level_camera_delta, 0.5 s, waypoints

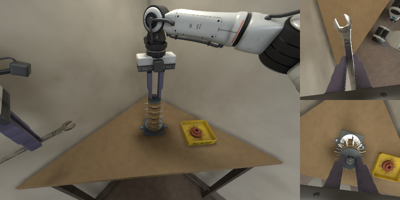R 20 279 377, 0 100 0, 98 0 19, 27. L -327 285 161, 0 100 0, 71 0 -71, 17. Base. Camera 506, 0 64 77, 100 0 0

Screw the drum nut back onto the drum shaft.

R500500500500368500500 L500499500500500500483 B500500500
